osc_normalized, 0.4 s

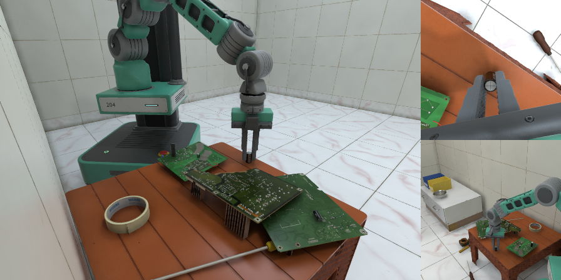R 367 471 370, 0 0 -100, 0 100 0, 16. Camera 962 421 686, -91 -10 -41, -10 99 -2

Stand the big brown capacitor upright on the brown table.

[0.001, 0.001, 0.125, 0.000, 0.000, 0.000, 0.99]
